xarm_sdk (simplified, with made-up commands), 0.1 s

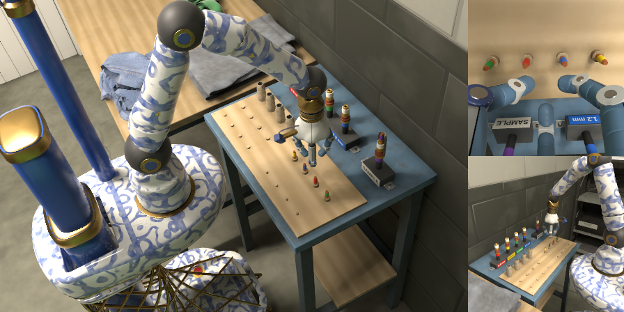R 444 -106 89, 0 1 -100, 54 84 1, 30, tips 0 -22 147, 20 12 147, -20 12 147. Base. Camera 1 -877 1101, 19 65 -74, 89 -43 -14
arm.set_servo_cartesian([443.8, -105.6, 88.9, 179.4, -0.2, 147.3])
arm.set_gripper_position(177)
arm.move_thumb(0.0, -22.3, 146.9)
arm.move_index(19.8, 11.5, 147.2)
arm.move_middle(-19.9, 11.6, 146.6)
base.move(0.0, 0.0, 0.0)

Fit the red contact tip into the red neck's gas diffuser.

arm.set_servo_cartesian([432.6, -129.8, 65.9, 180.0, -0.1, 147.3])
arm.set_gripper_position(176)
arm.move_thumb(0.0, -23.0, 146.9)
arm.move_index(19.8, 11.6, 147.1)
arm.move_middle(-20.4, 11.9, 146.6)
